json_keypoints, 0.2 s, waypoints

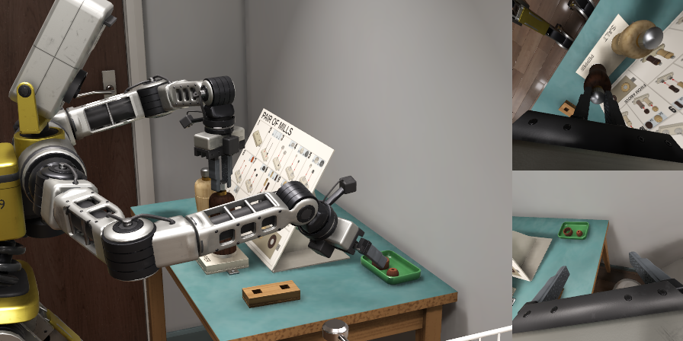R 556 -435 152, 69 29 -66, 39 -92 0, 110. L 411 -66 190, 0 0 -100, 89 45 0, 23. Base. Camera -79 -1690 773, 32 90 -31, 94 -34 -2
{"right": {"points": [473.7, -469.9, 231.5, 531.1, -374.9, 152.0, 581.8, -494.6, 151.9]}, "left": {"points": [411.5, -66.1, 309.7, 430.3, -55.9, 189.6, 391.6, -75.7, 189.8]}, "base": [0.0, 0.0, 0.000]}

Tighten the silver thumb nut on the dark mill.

{"right": {"points": [474.0, -470.0, 231.5, 531.1, -374.9, 152.0, 582.1, -494.4, 151.8]}, "left": {"points": [411.4, -66.0, 309.7, 426.0, -58.1, 189.7, 395.8, -73.5, 189.7]}}
